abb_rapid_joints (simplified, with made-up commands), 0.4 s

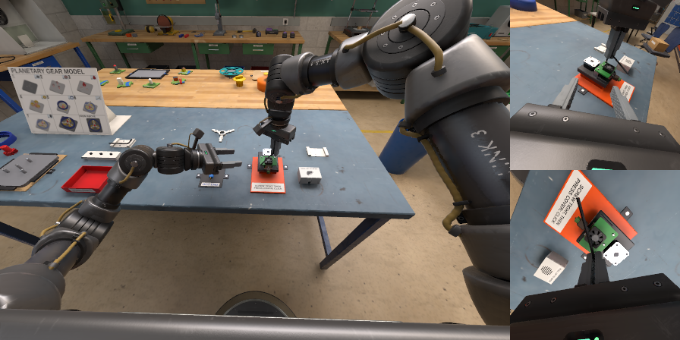R joints 116 -5 -135 71 -51 39 -155, 613 -60 98, 0 0 -100, 59 81 1, 3. L joints 40 34 -31 111 -54 -11 -117, 574 88 101, 44 -83 -34, -89 -46 0, 60. Torso joints 727. Base. Head 1 48. Camera 129 2 522, 68 2 -74, 3 -100 0
T_ROB_R: MoveAbsJ [116.3,-4.6,-135.2,71.4,-51.0,38.8,-154.6], v10, fine, tool0;
T_ROB_R: g_MoveTo 3.4;
T_ROB_L: MoveAbsJ [40.0,34.0,-30.8,110.6,-54.2,-11.4,-116.5], v10, fine, tool0;
T_ROB_L: g_MoveTo 60.3;
Set_torso [727.1];
Set_base [0.0,0.0,0.0];
Set_head [1.5,47.5];

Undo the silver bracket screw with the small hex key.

T_ROB_R: MoveAbsJ [115.7,-4.1,-132.5,70.0,-55.0,38.6,-151.2], v30, fine, tool0;
T_ROB_R: g_MoveTo 0.0;
T_ROB_L: MoveAbsJ [40.0,34.0,-30.8,110.5,-54.2,-11.4,-116.6], v10, fine, tool0;
